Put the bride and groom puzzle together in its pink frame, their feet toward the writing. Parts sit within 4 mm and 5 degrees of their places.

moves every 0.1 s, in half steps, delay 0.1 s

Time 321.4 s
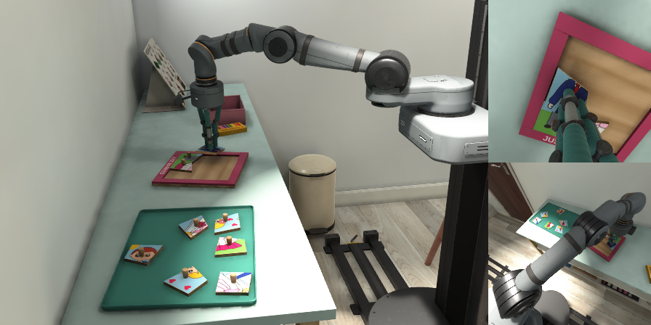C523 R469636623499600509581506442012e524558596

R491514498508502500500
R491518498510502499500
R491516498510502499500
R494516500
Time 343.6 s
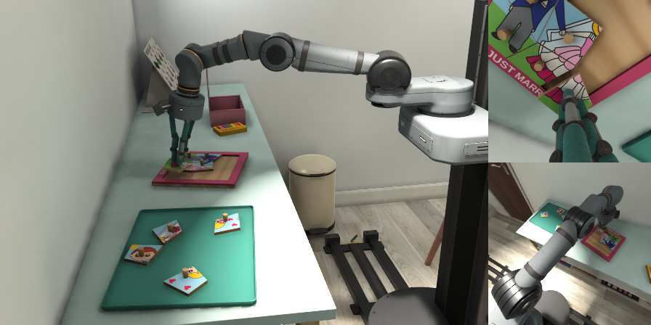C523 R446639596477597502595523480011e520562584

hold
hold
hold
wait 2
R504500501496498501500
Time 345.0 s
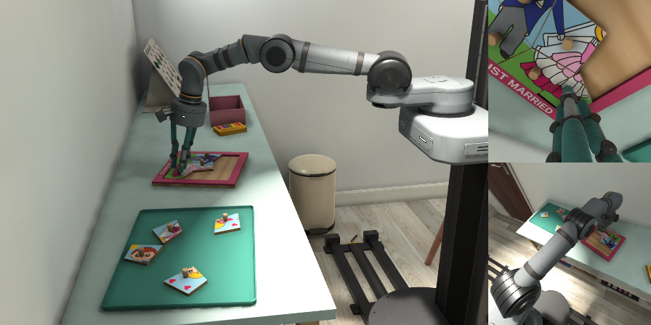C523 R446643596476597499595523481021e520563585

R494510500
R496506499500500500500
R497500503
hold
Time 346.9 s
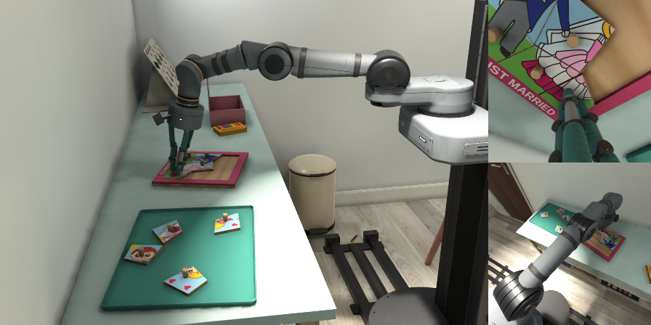C523 R444645596476597499596523482014e519567586

hold
hold
R501498502500500500505
hold
R500500500
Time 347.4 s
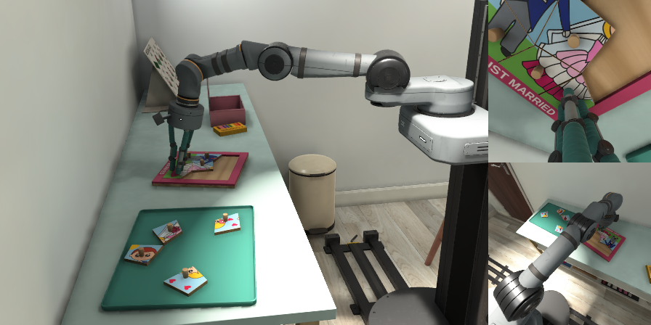C523 R444644597476597499596523482019e519567586

hold
R498500499500500500508
R498492501
R501482502
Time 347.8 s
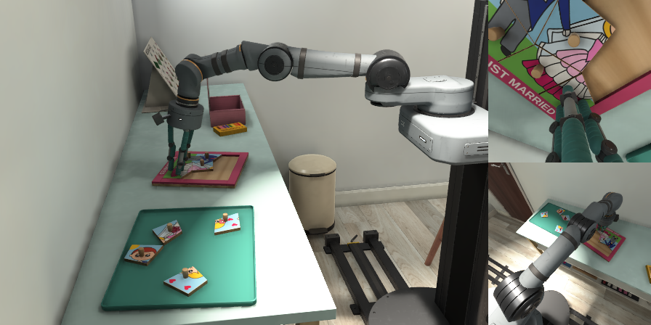C523 R444644596476597499596523482025e519567586

R500472500
R501466498
R500470500
R501478502
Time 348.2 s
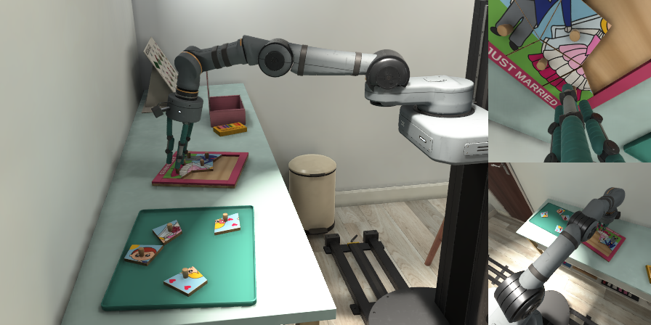C523 R444637596476597499596523482027e520564587

R501490502
hold
hold
hold
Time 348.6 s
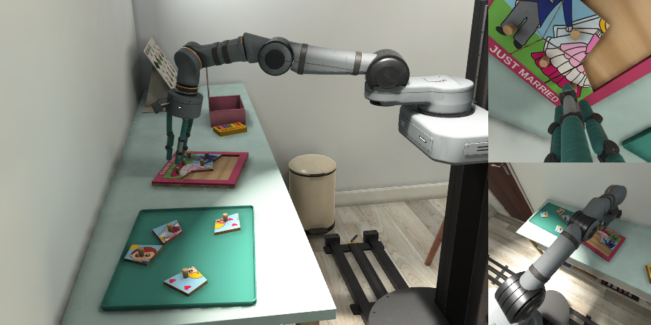C523 R444636597476597499596523482027e520564587

B500501500
B500509500
B500523500
B500538500
B500550500
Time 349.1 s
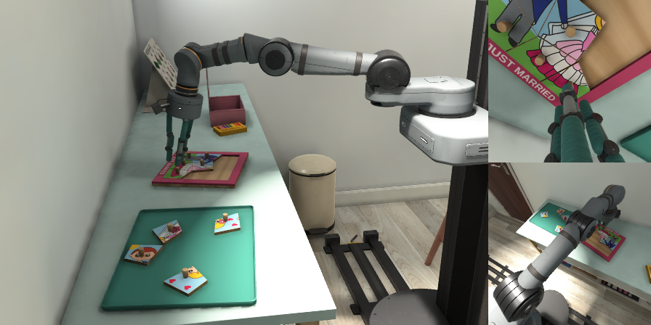C523 R445636591476597499596523482027e520564579

B500556499
B500555499
B500548500
B500537500
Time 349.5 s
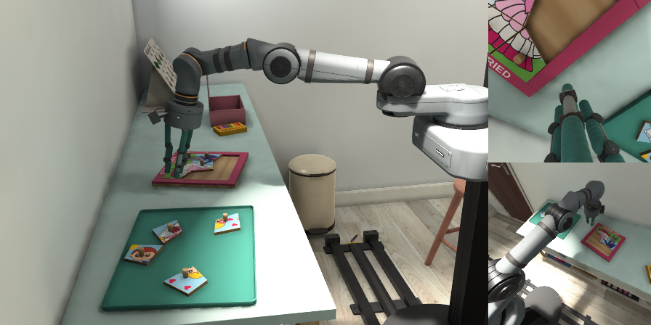C523 R446636567476597499596523482027e522564555

B500522500
hold
hold
hold
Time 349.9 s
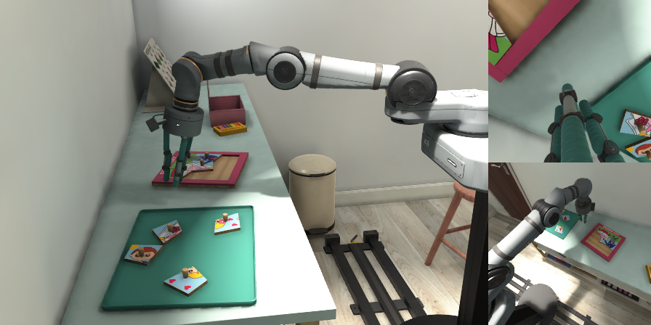C523 R447636559476597500596523482027e523564550

hold
hold
hold
hold
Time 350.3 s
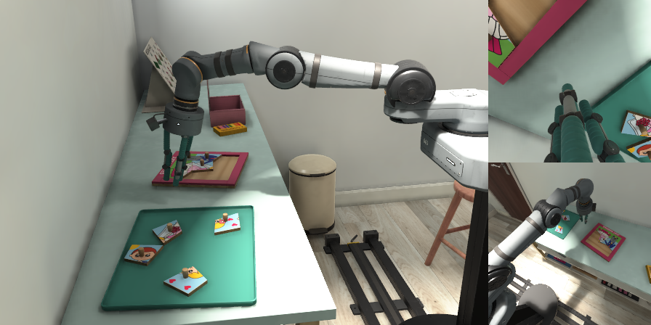C523 R447636559476597499596523482027e523564550

R503500489500498500497
R506500471500494500500
R505498446502492499500
R503500426502490499500
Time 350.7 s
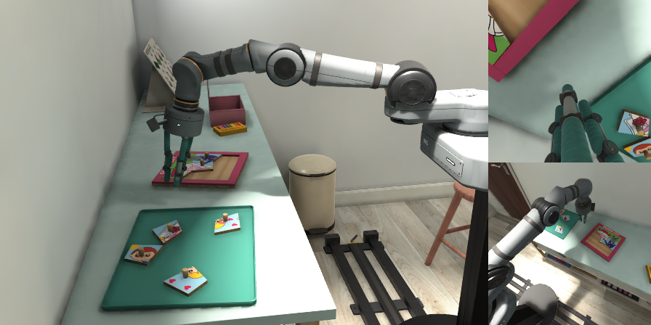C523 R448636555476597499596523485024e523560545

R502500410502490499500
R502500403502490499500
R503500399501488498500
R503500399501488498500
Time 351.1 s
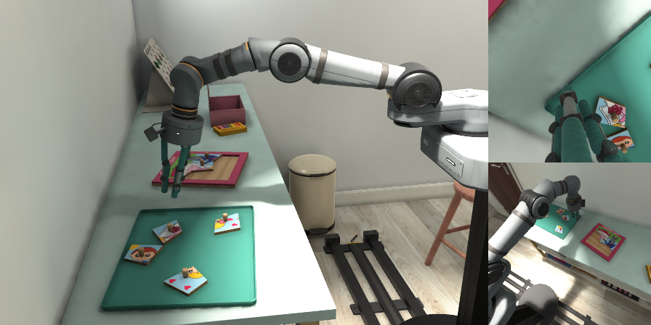C523 R448636536477597498597523492024e523557532

R505502407502488499500
R506504417502490499500
R505510440502492499500
R500516465500494500500
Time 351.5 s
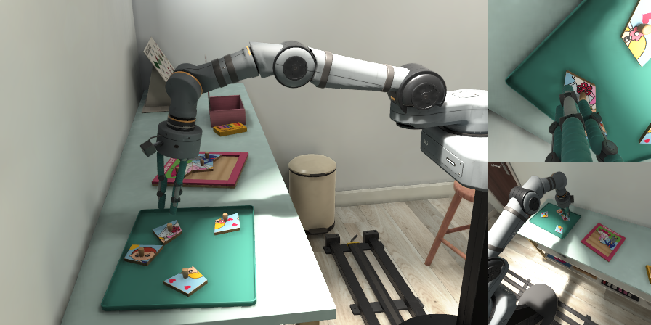C523 R449636518478598498598522500024e524557523

R497514484
hold
hold
hold
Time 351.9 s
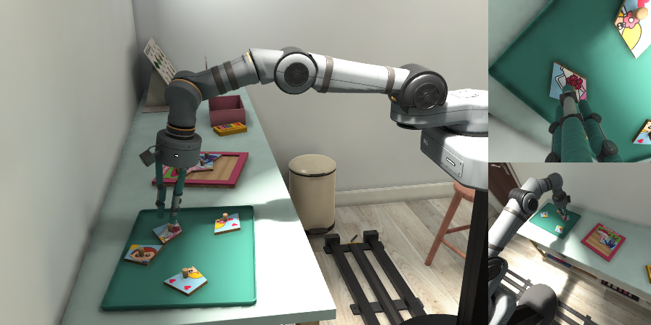C523 R449639513478598497598522503024e523559520

R501500502
hold
R500502500500498500500
R500508500
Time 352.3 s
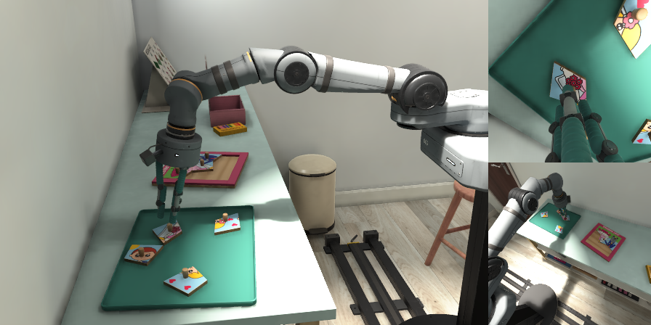C523 R449639513478598497598522502024e524559521

R498518501
R498528501
R498530501
R500524500
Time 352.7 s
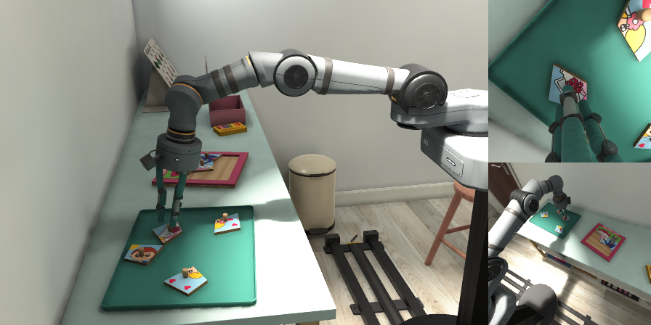C523 R449643513478598497598522503024e523562521

R500512500
hold
hold
hold
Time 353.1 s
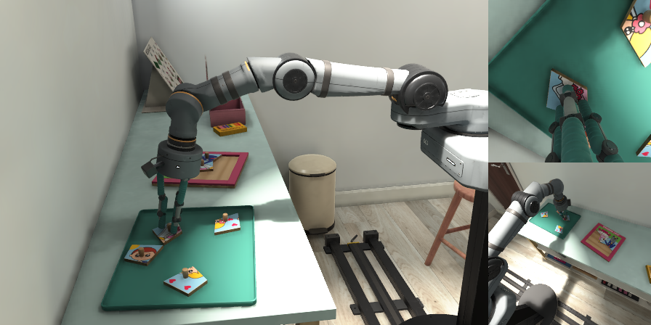C523 R449646513478598497597522503024e523563521

R500500500500500500476
hold
hold
hold
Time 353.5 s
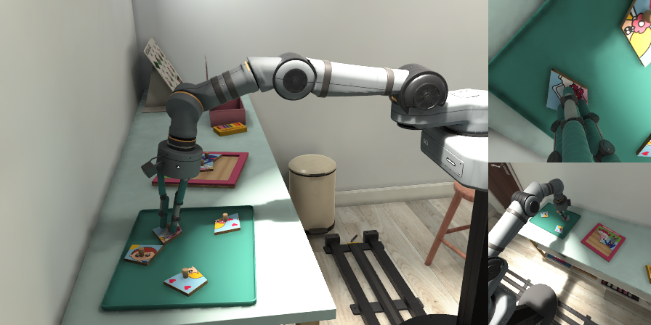C523 R449646513478598497597522503013e523563521

hold
hold
hold
hold
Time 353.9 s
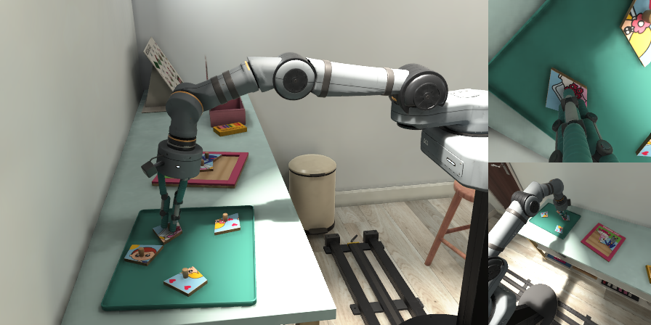C523 R449646513478598497598522503012e523563521

hold
hold
R498504501
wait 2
R498488501
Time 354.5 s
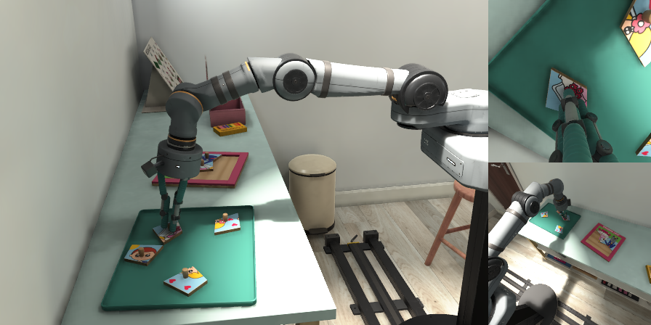C523 R449646513478598497598522503012e523563521

R499470502501498502500
R507446510502492499500
R515432521501482498500
R521446542502464493500
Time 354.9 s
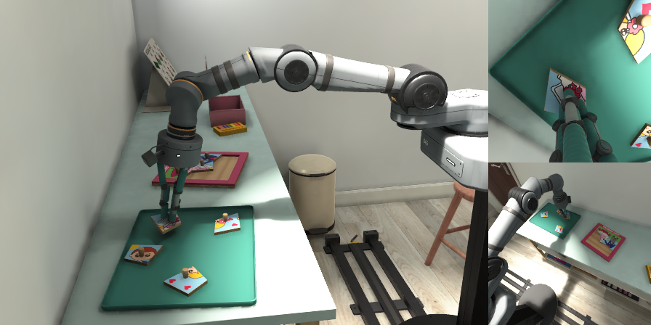C523 R450635515478598496597522510011e524555522

R525472563505446490500
R528490579507436489500
R532498584507432489500
R534500586510430491500
